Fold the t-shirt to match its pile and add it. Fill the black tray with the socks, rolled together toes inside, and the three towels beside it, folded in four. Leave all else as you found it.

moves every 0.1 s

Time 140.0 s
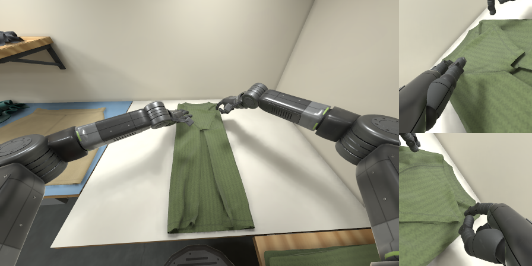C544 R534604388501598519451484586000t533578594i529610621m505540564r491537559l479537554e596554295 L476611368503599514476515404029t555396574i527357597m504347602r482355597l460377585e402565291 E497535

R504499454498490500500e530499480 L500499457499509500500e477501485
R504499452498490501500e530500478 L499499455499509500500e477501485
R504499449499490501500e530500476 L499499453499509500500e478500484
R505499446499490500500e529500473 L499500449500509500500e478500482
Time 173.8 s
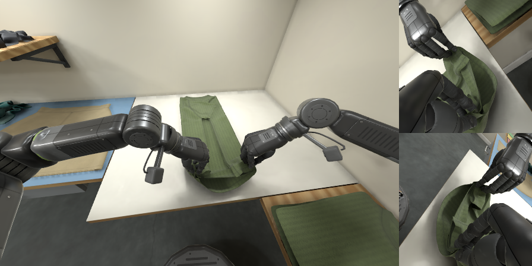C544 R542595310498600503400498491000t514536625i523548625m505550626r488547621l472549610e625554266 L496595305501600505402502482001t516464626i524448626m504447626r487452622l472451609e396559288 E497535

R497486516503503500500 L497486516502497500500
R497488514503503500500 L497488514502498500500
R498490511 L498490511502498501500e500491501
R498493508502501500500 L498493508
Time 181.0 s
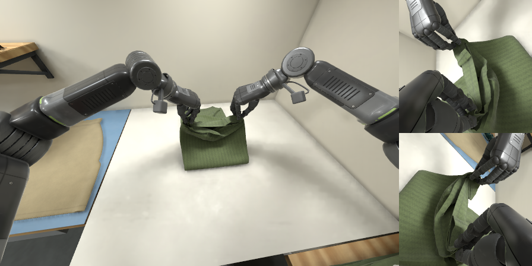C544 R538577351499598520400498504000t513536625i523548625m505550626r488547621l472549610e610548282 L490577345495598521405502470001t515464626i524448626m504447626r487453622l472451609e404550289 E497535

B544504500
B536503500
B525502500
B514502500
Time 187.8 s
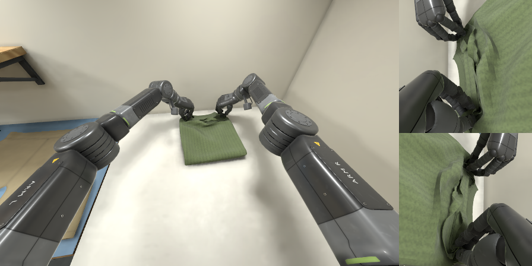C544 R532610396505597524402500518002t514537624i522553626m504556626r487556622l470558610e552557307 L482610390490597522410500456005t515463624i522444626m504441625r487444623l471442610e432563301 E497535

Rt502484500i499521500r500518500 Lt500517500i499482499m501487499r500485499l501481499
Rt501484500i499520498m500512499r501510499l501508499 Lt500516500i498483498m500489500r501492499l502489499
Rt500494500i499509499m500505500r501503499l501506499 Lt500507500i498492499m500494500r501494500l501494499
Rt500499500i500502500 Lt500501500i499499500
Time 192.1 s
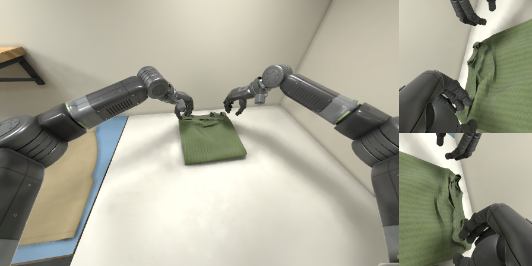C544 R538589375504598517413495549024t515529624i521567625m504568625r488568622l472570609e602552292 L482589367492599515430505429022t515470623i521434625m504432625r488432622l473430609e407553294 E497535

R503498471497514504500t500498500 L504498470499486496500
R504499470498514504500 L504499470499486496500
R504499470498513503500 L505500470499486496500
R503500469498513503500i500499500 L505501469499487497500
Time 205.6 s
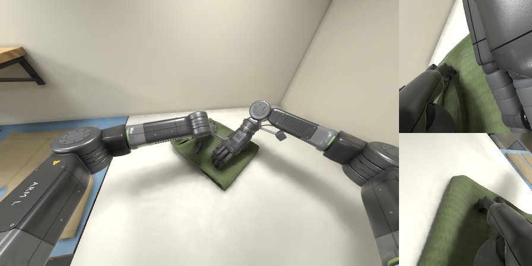C544 R535618329500600500417500444096t515464606i521629607m504630608r487630604l469625583e604567289 L507618355483598512450502413096t516537606i521370607m504370608r487369604l469375583e428566301 E497535

Rt501500501m501498502 L499502494t503497502
Li501501500
hold
Ri500501500 Lm501501500
Ri500501500
Ri499500500m501498501 Li500501501
Ri500499500 Lt503499501m500501500
R501501498500499500500 L500503497501499500500
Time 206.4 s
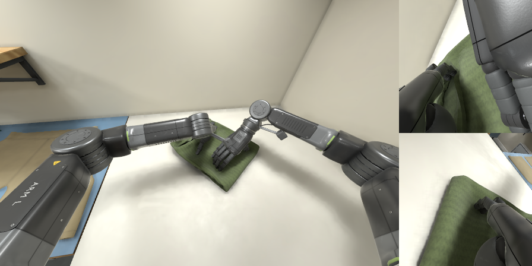C544 R535618329500600500419500442096t516464606i521630607m504630608r487630604l469625583e603567289 L507617354483598511453502412096t515536606i521371607m505370608r487369604l469375583e428566301 E497535

R503501498500498500500t500499500 L500502495501497500500
R506502497500496499500t499500500 L501502493500496500500
R509501497500493499500 L502502490500494499500t503499501i500501501m499501501
R510501497500492499500m501499501 L503502488501492499500
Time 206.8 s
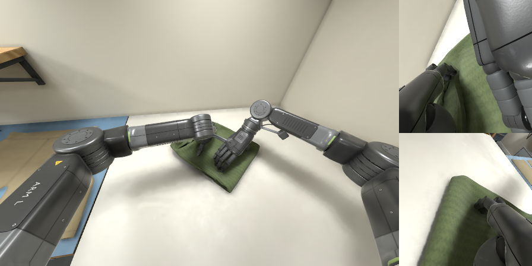C544 R537618328500600500422500438096t514463606i521630607m504630608r487630604l469625583e604567289 L507618352482598510457501410096t515536606i521370607m504370608r487369604l469375583e429566301 E497535

R511501497500491500500t501500500 L504502486501491500500
R511501496500491499500 L504503486501491500500t503499500i500501501
R511502496500491499500 L504503486501491500500
R510502497500492499500 L503503487501491500500
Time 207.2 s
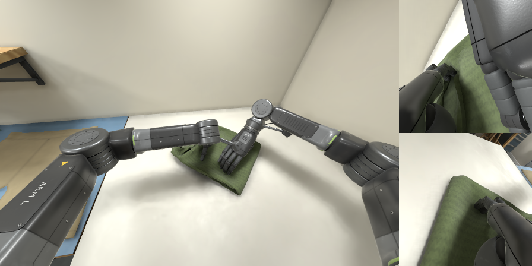C544 R541618328500600500430500429096t515463606i521630607m504631608r487630604l469625583e604567289 L509618348481598508468502405096t515536605i521370607m504370608r487369604l469375583e432567301 E497535

R510501497500492499500t501500500 L503503487500491500500
R510501497500491499500 L504503486500492500500t503500500
R511502497500491499500 L504503486501492500500
R510502497500491499500 L504503486501491500500
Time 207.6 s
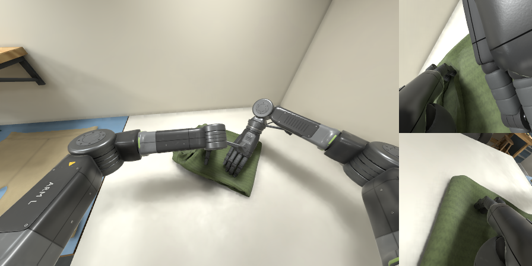C544 R545618327500600500438500421096t515463606i521630607m504631608r487630604l469625583e604567289 L510618343480598506479502402096t515537605i521370607m504370608r487369604l469375583e436569301 E497535

R510501497500491499500 L504503486500491500500
R509501497500491499500t501501500i501499500m502498501 L504502486500491500500t503500500m501501500
R509502498500491499500m502498502 L504503486501491500500
R509502498500492499500 L505503486501491500500m501501501
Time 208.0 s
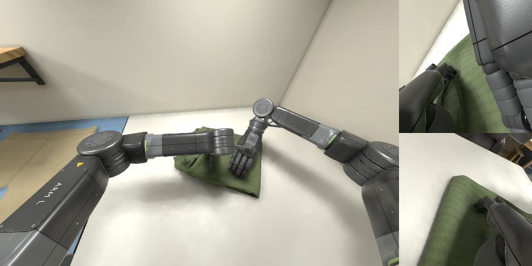C544 R548618326499600500448500415096t515464606i521630606m504630608r487630604l469625583e604567289 L512618338480598504491502400096t515537605i521370607m504370608r487369604l469375583e440570301 E497535

R509501498500492499500t501500501i501500501 L505502486501491500500
R509501497501491499500 L505502486500491500500
R508501497501491499500 L504503486500491500500
R508501498500491499500 L504503486500491501500m500501501
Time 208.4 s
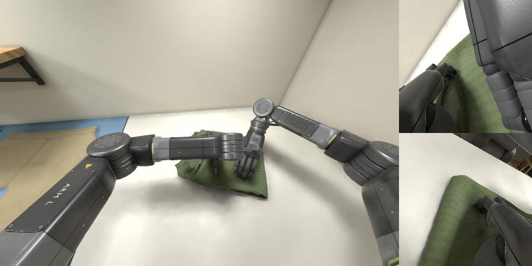C544 R551618325499600500458500409096t515464606i522630607m504631608r487630604l469625583e604567289 L514618333480598501502501400096t515537605i521370607m504369608r487369604l469375583e445571301 E497535

R508501498500491499500 L504502486501492501500
R508501498500491499500 L505502486501492500500t502499501
R507501498500491499500i500499500 L505503486500491500500
R507501498500491499500m502497501 L505503486500491500500
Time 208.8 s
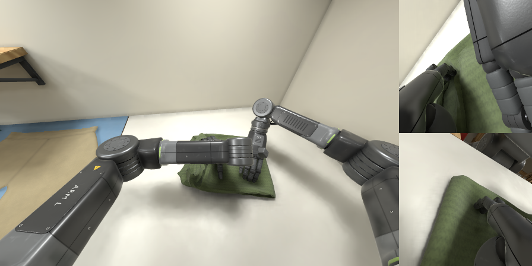C544 R554618325500600500469500405096t515464606i522630607m504631609r487630604l469625583e603567290 L516618329480598499514502401096t515537605i521370607m504369608r487369604l469375583e450573300 E497535

R506501498501491500500 L505502486500491500500i500502502m500502501
R506501498501491500500 L505502485501491500500
R506501498500491499500 L505502485501491501500
R506501498500491499500i500501501m501499501 L506502486500491501500
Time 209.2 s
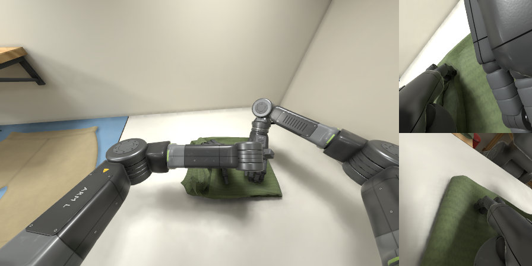C544 R556618325499600500480500402096t515464606i521629607m504630608r487630604l469625583e603567290 L518618324480598497525502403096t515537605i521370607m504370608r487369604l469375583e455575299 E497535

R505501498500491499500 L506502486500491500500
R505501498501492499500 L505502487500492500500
R504501498501494499500i499500500 L503502489501494500500i500502501m499502500
R503501498500495500500 L502502492500495501500t503499500
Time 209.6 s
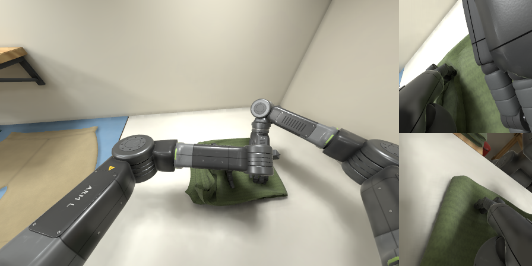C544 R558618324500600500490500400096t516464606i521630608m504630608r487630604l469625583e603566290 L520618319481598495535502406096t515537605i521370607m504370608r487369604l469375583e459571299 E497535

R501501499500497500500m501499500 L501502495
Ri500499499
R500501499i501499499 Li500502501
Lt503500500m500500501
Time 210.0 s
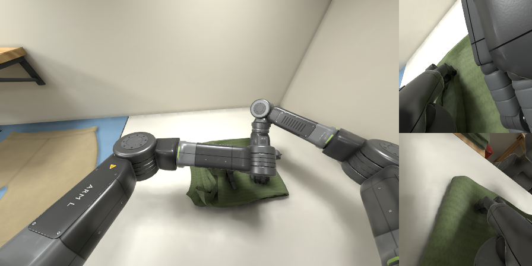C544 R558618324500600500493500400096t516464606i520630607m504630608r487630604l469625583e603566290 L520618318480598494537501407096t515536605i521370607m503371608r487369604l469375583e461569299 E497535

Rt500501499m501499501 L500501498501500500500i500502501e501494501
hold
Rt499501500 Lm501500501
Lt502500500
R500500499i501500501
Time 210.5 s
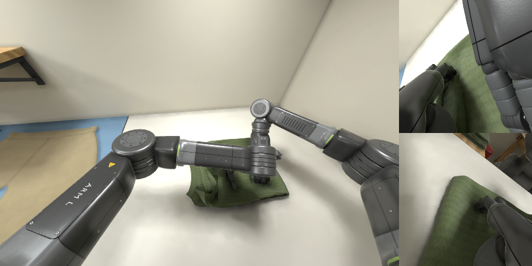C544 R558618324500600500493500400096t515464606i521630606m504630608r487630604l469625583e603566290 L521618318480598494537502407096t515537605i521370607m504370609r487369604l469375583e461567299 E497535

R501492499e501493501 L499494499t502501499e501493501
R501482499e502483501 L498483499e500482502
R501471500t500499500i500500501e503474501 L497472500m500500499e499472503
R501465499i499500500m499500500e502469501 L497465501t501500500i500499500e498467503
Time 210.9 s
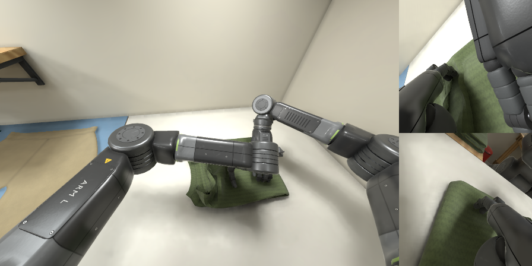C544 R559612324500600500493500400096t515464606i522630607m505629609r487630604l469625583e603561290 L520612318480598494537502407096t516537605i521372608m504370609r487369604l469375583e460561300 E497535

R501470499500505500500m499501500e504471499 L496469502500503499500t499500501i500499499e495468503
R501478499500511500500e505477496 L495476502500506499500i500499499e490470502
R502485499500515499500e507483494 L495483504500508498500e487478502
R502487498500516500500e508488493 L495485505500509498500e486484502
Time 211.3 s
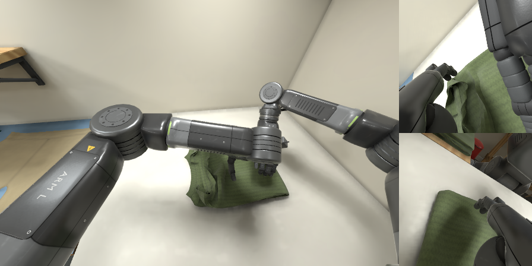C544 R560602324500600500481500402096t515463606i521630607m504630608r487630604l469625583e606551289 L519602320481598496531502405096t515537606i521371607m504370608r487369604l469375583e457550301 E497535

R502489497500515500500 L495487506500509498500
R501489497500515500500 L494486506500510498500
R501490497500515500500 L494487507500509498500
R501491496500516500500 L493489508500509498500
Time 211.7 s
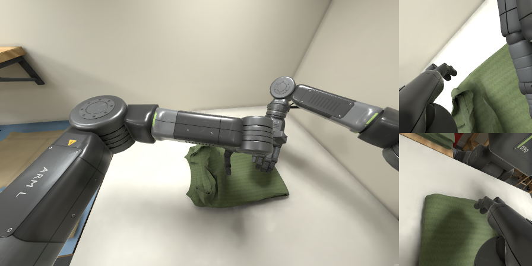C544 R560598323500600500460500408096t515463606i521630607m504630608r487630604l469625583e609549285 L517597322483599498518501402096t515537606i521371607m504370608r487369604l469375583e450546302 E497535

R501492496500516500500 L494490509500509498500
R502493496500515500500 L494491509500509498500
R502493496500515500500 L494491510500509498500
R501494496500515500500 L494492510500509498500
